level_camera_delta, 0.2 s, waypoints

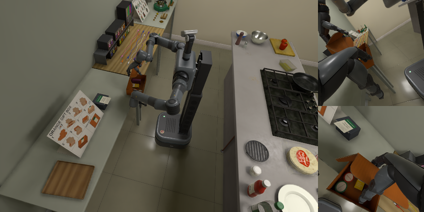R -144 1100 1236, 21 98 -1, -97 21 12, 96, tips 17 -10 123, 29 103 124, 6 103 125, -18 103 121. L -73 1221 1024, 11 96 26, -9 28 -96, 96, tips 17 13 122, 29 -102 125, 6 -107 125, -18 -107 121. Base. Camera 2161, 6 78 62, 100 -7 0

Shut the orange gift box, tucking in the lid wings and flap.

R500500500500500500499t500501500i500500501m500500500r500500500 L550526521505508499500t500500500i501496499m500500500r501501500 B500500500
